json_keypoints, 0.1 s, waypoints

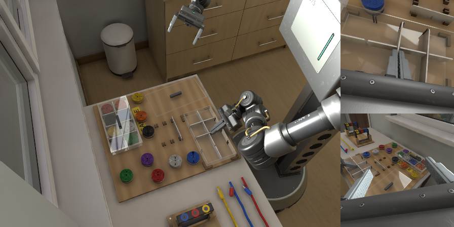R 468 -329 1012, 54 79 -27, 83 -47 30, 110. L 388 23 767, 69 14 -71, 20 -98 0, 2. Base. Camera 676 609 1852, -9 -54 -83, -99 16 0
{"right": {"points": [402.9, -424.5, 1044.6, 414.2, -298.9, 992.5, 522.3, -359.8, 1031.4]}, "left": {"points": [305.1, 5.9, 852.7, 390.0, 12.3, 767.4, 385.7, 33.5, 767.5]}, "base": [0.0, 0.0, 0.000]}

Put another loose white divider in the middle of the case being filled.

{"right": {"points": [403.0, -424.1, 1044.7, 414.4, -298.5, 992.6, 522.4, -359.4, 1031.5]}, "left": {"points": [306.3, 6.2, 848.9, 389.5, 13.0, 762.2, 385.6, 32.6, 762.3]}, "base": [-0.1, 0.0, -0.001]}
